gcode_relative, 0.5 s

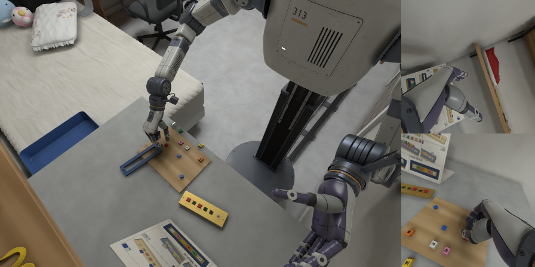R 439 -302 857, -1 41 -91, 100 4 1, 10, tips 15 29 124, 15 65 126, 6 43 74, -10 40 66, -22 40 59. L 525 191 1257, 79 -59 14, -61 -75 26, 96, tips 15 12 123, 21 -106 124, 4 -106 125, -13 -107 122, -28 -104 102. Base. Camera 652 135 1642, -37 -38 -85, -68 73 -3

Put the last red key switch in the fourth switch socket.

T1 G91 G1 X-8.3 Y-25.9 Z-27.4 A-0.2 B0.1 C-1.2 S10.3
